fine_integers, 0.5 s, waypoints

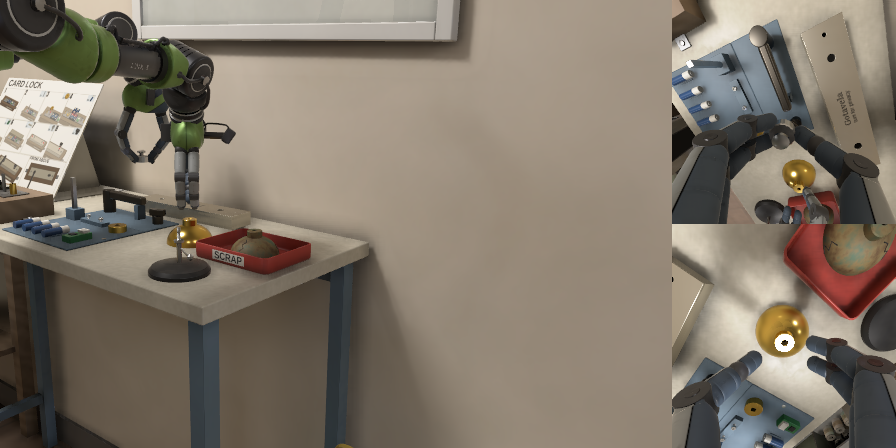R 607 28 962, -4 -6 -100, -57 -82 7, 44, tips 0 -31 145, 12 30 146, -12 31 147. L 618 214 1017, -10 3 -99, 96 -28 -10, 16, tips 0 17 145, 12 -15 146, -12 -16 146. Base. Camera 12 -927 1196, 70 68 -24, 70 -71 4
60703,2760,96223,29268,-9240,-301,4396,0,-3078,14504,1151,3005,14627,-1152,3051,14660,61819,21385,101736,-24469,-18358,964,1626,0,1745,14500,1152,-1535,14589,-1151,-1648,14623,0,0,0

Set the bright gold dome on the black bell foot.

60654,2524,93818,29335,-9262,-386,3033,0,-2397,14502,1151,2303,14624,-1152,2207,14658,61819,21387,101752,-24468,-18358,961,114,0,322,13982,1152,-543,14201,-1151,-246,14111,5,7,4
